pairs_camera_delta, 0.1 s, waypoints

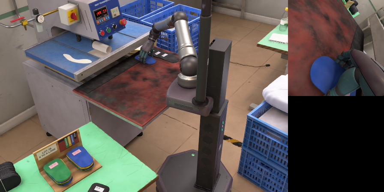R 24 -269 2345, -8 76 64, -59 48 -65, 88, tips 15 -11 124, 21 92 125, 4 93 125, -12 89 121, -27 86 110. Base. Camera 1296, -5 -81 -58

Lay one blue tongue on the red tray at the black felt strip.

position x=+0 y=+0 z=-1 grip=+2 thumb thumb_x=+0 thumb_y=-2 thumb_z=-1 index index_x=+0 index_y=+2 index_z=+0 middle middle_x=+0 middle_y=+2 middle_z=+0 ring ring_x=+0 ring_y=+2 ring_z=+0 little little_x=-1 little_y=+1 little_z=-1 | base forward=+0 left=+0 turn_left=+0.0
